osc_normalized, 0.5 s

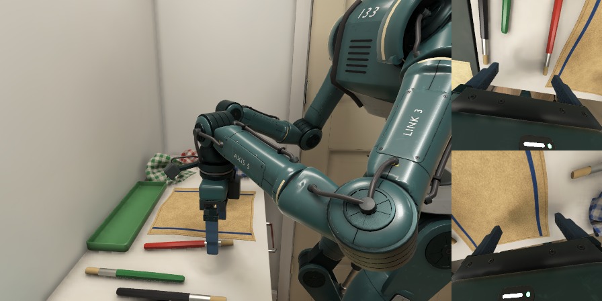R 409 -83 833, 0 0 -100, 0 -100 0, 110. L 401 207 861, 0 0 -100, 0 -100 0, 110. Base. Camera 319 731 1208, 12 -94 -32, -99 -12 0

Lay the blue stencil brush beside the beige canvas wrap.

[0.000, 0.000, 0.000, 0.000, 0.000, 0.000, -1.00, 0.000, 0.000, 0.000, 0.000, 0.000, 0.000, -1.00, 0.268, 0.206, 0.000]
